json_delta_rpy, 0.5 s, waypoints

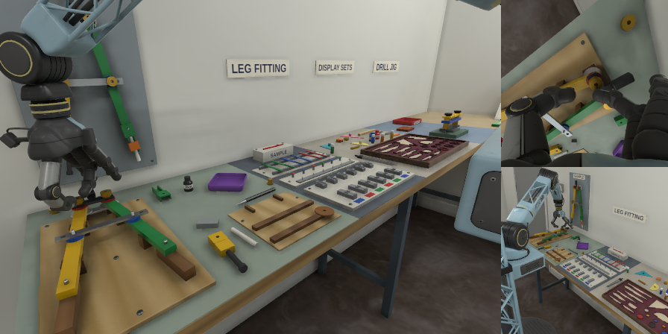R 762 474 65, 2 -2 -100, 76 -65 3, 27, tips 0 -27 157, 30 115 164, 0 23 160, -30 116 164. Camera 140 532 297, 71 -63 -33, -67 -74 -4

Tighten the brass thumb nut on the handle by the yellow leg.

{"arm": {"position": {"x": -10.1, "y": 1.9, "z": 0.0}, "rotation": {"roll": 0.2, "pitch": -0.3, "yaw": 54.5}, "thumb": {"thumb_x": 0.0, "thumb_y": 0.1, "thumb_z": 0.2}, "index": {"index_x": 0.0, "index_y": 9.6, "index_z": -8.1}, "middle": {"middle_x": 0.0, "middle_y": 0.1, "middle_z": -0.1}, "ring": {"ring_x": 0.0, "ring_y": 7.1, "ring_z": -6.2}}}
